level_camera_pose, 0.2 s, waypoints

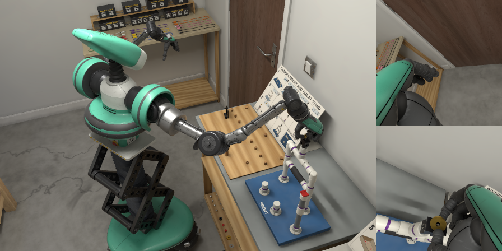R 381 935 935, -12 99 -4, 99 12 1, 5, tips 18 32 105, 18 59 108, 6 44 67, -10 42 59, -21 41 54. L -167 991 1740, 0 100 0, -63 0 -77, 96, tips 15 12 123, 21 -106 124, 4 -106 125, -13 -107 122, -28 -104 102. Base. Camera 1298, -5 66 75, 100 7 0
R595734484488599496599512501005t500500500i500500500m500500500r500500500l500500500 L458748685500600500437500423096t500500500i500500500m500500500r500500500l500500500 B500500500

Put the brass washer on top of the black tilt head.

R595732484488599496599513501000t500503500i501495498r500500499l501499500
